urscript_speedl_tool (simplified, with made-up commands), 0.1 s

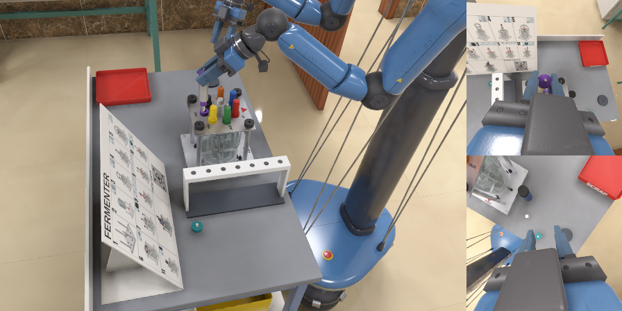R 8 731 1235, -25 90 -34, -81 0 59, 40. L -35 629 891, -71 70 1, 1 0 100, 25. Base. Camera 959, 5 72 70, 100 -7 0

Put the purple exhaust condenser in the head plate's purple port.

right: speedl(in_tool([0.000, 0.000, 0.000, 0.00, 0.00, 0.00]), a=5)
right: rq_move(146)
left: speedl(in_tool([-0.033, 0.069, 0.022, 0.00, 0.00, 0.00]), a=5)
left: rq_move(254)
set_base([0.000, 0.000, 0.00])
